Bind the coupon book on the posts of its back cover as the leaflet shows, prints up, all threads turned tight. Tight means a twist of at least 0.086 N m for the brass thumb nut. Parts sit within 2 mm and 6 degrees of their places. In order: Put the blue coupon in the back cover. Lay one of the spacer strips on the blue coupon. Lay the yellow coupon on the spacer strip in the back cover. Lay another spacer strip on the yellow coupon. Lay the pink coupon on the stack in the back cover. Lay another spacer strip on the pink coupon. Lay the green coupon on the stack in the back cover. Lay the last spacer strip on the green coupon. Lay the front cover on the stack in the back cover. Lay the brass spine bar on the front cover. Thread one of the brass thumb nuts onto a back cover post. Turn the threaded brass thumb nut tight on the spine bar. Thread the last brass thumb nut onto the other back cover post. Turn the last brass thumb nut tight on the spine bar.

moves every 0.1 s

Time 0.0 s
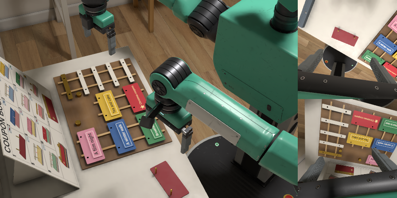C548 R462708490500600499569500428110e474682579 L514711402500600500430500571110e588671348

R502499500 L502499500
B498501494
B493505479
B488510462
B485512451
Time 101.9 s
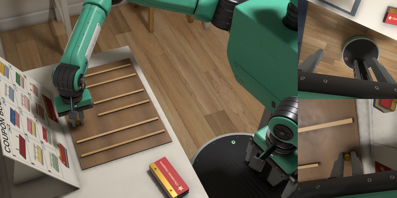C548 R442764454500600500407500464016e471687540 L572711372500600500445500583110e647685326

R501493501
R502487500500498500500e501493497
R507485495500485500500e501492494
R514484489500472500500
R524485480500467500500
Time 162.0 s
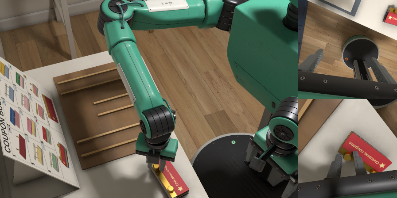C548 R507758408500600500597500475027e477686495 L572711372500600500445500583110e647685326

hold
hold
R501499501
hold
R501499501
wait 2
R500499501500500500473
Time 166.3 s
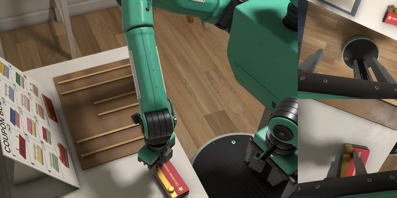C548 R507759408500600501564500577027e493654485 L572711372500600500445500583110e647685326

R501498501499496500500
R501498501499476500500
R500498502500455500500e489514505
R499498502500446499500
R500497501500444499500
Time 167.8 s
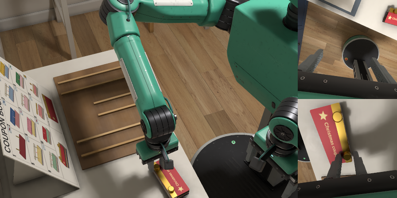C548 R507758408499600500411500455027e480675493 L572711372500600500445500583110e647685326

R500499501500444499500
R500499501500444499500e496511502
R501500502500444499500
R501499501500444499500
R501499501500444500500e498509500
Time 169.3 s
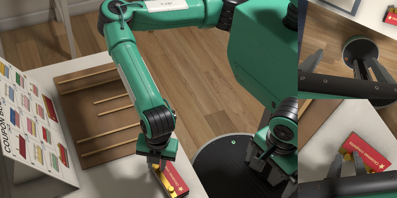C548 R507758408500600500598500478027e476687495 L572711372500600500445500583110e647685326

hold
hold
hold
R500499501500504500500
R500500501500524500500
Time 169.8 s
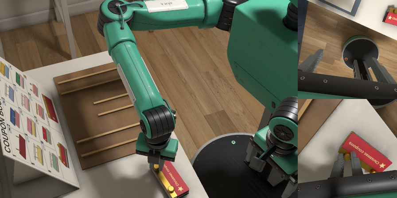C548 R507758408500600500595500470016e476687495 L572711372500600500445500583110e647685326

R501501501500545501500e502494498
R501501501500554501500
R501502501500556501500
R500502501500556501500e502493498
R500502502500556500500
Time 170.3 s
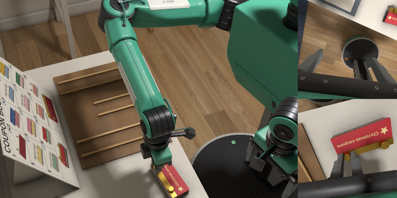C548 R507758408500600500533500406016e478682494 L572711372500600500445500583110e647685326

R500502502500556500500
R500502502500556501500e504490497
R500502502500556501500
R500502502500556501500
R500502502500556501500
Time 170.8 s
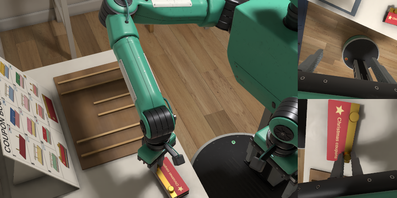C548 R507758408500600500425500434016e479677493 L572711372500600500445500583110e647685326

R500502502500556501500e505490495
R501502502500556501500
R501502502500556501500
R501502502500556501500
R501502502500556501500e507487495
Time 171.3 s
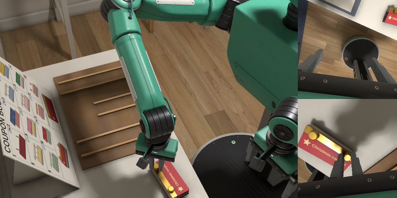C548 R507758408500600500406500535016e482671492 L572711372500600500445500583110e647685326

R501502502500556501500
R501502502500556501500
R501502502501556501500e509486493
R501502502501556500500
R501502502501556500500
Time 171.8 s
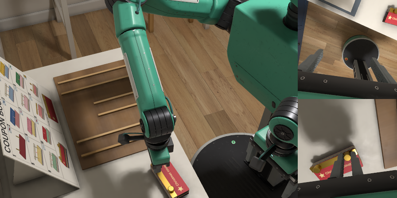C548 R507758408500600500487500599016e486663490 L572711372500600500445500583110e647685326

R501502502500556501500
R501502502500556501500e515483490
R501502502501552500500
R501502502501532500500
R501502502500511500500
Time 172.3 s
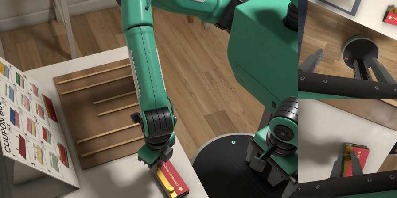C548 R507758408500600500564500577016e493655486 L572711372500600500445500583110e647685326

hold
hold
R501502502500499500511
hold
hold
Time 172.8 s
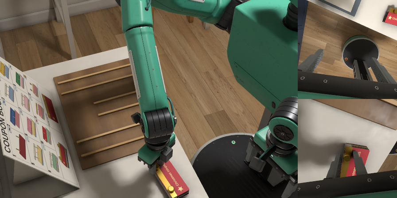C548 R507759408500600500565500576027e493655486 L572711372500600500445500583110e647685326

hold
R501499501500496500500
R500498501500476500500
R500498501500454500500
R500498502500444499500
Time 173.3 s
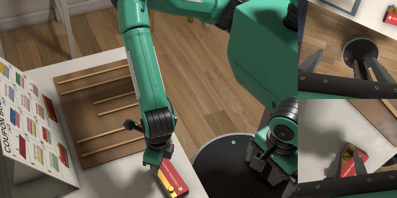C548 R507759408500600500522500598027e490658488 L572711372500600500445500583110e647685326

R500498502500443499500
R500498501500443500500
R501499501500443500500e492515503
R501500501500443499500
R500499501500443499500
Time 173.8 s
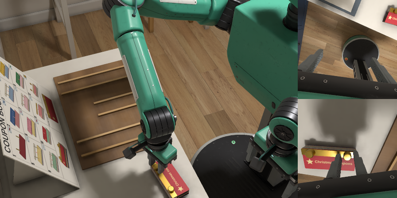C548 R507758408500600501423500564027e484667491 L573711372500600500445500583110e647685326

R500499502500444500500
R500499502499444500500e494513502
R501499501500443499500
R501500501500447499500
R500500501500467500500
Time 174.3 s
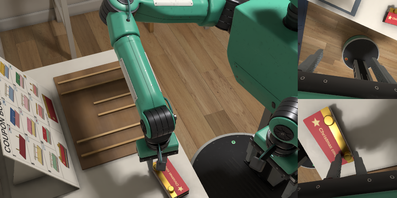C548 R507758408500600500405500468027e480675493 L572711372500600500445500583110e647685326

R500500502500489500500
hold
hold
R500499501500500500473
hold
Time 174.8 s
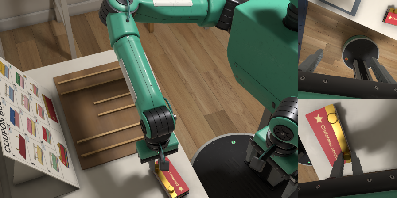C548 R507758408500600500407500464017e480675493 L572711372500600500445500583110e647685326

hold
hold
R501499501500504500500
R501499501500525500500e503493498
R500500501499547500500
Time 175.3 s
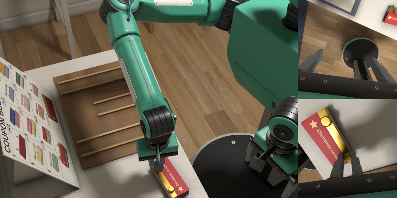C548 R507758408500600500400500490017e481674492 L572711372500600500445500583110e647685326

R500501501499555501500
R500501501500557501500
R500501502500558501500e508487494
R500501502500557501500
R500501502500557501500
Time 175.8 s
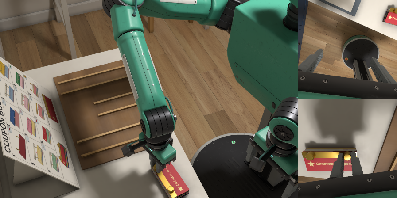C548 R507758408500600500446500584017e484667491 L573711372500600500445500583110e647685326

R500501502500558501500e510485492
R499501502501558501500
R499501502501557500500
R500501502500557500500e514484491
R500501502500554501500
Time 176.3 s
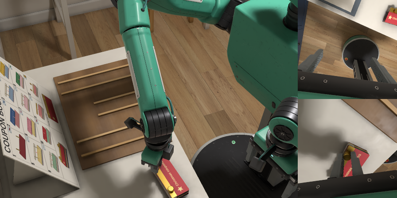C548 R507758408500600500551500586017e490658488 L572711372500600500445500583110e647685326

R500501503501533501500
R500501503501511500500
hold
hold
R500501502500499500510
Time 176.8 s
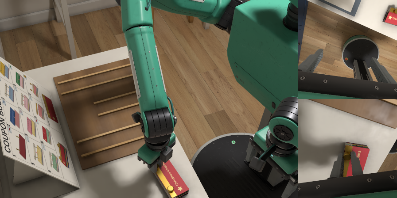C548 R507758408500600500567500575017e493655486 L572711372500600500445500583110e647685326

hold
hold
R500500501500500500500
R501498501500488500500
R501497502500465500500
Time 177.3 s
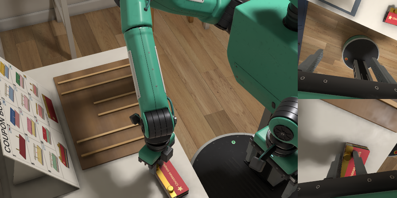C548 R507759408500600500554500584027e492655487 L572711372500600500445500583110e647685326

R500497502500451500500
R499497502500447499500
R500497501500446499500
R500498501500446500500
R500499501500446500500e492514503
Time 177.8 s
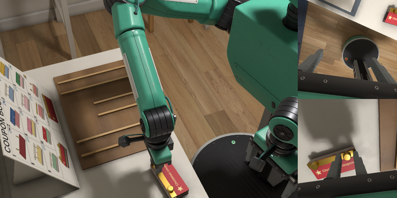C548 R507758408500600501456499590027e485664490 L572711372500600500445500583110e647685326

R501499502500446499500
R501499501500447499500
R500500501499447499500
R500500501499446499500e494513503
R500499501500446500500
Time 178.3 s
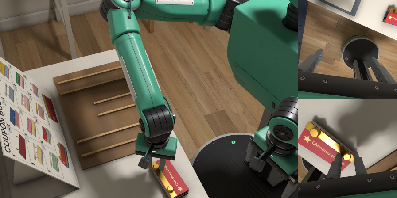C548 R507758408500600500400500508027e481672493 L572711372500600500445500583110e647685326

R501499502500446500500
R501499501500446500500
R500500502500459500500
R500499501500481500500
hold
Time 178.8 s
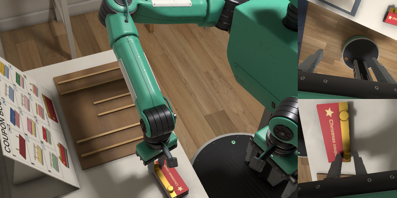C548 R507758408499600500418500443027e479677494 L572711372500600500445500583110e647685326

hold
hold
R500500502
R500501502500500499473
hold
hold
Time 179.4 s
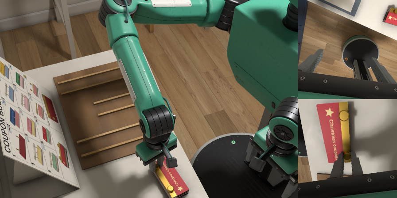C548 R507758408500600500418501443016e479677494 L572711372500600500445500583110e647685326

hold
R501500501500504501500
R500500501500521501500e502495498
R500501501499538500500
R500502501499546500500
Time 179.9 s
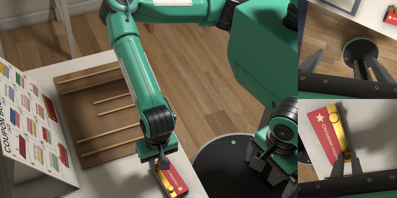C548 R507758408500600500404500471016e480675493 L572711372500600500445500583110e647685326

R500503501500548501500e505490496
R500503501500548501500
R500503501500548501500
R499503501500548501500
R499503501500544501500e506490495
